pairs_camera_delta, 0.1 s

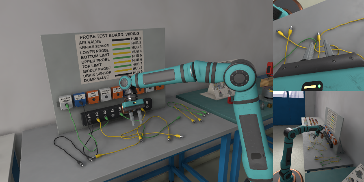R 5 171 1091, 22 97 -13, -92 16 -36, 33. Base. Camera 582, -5 -95 -30

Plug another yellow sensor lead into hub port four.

position x=+1 y=+8 z=-1 rotation rx=+0.2 ry=+0.2 rz=+0.1
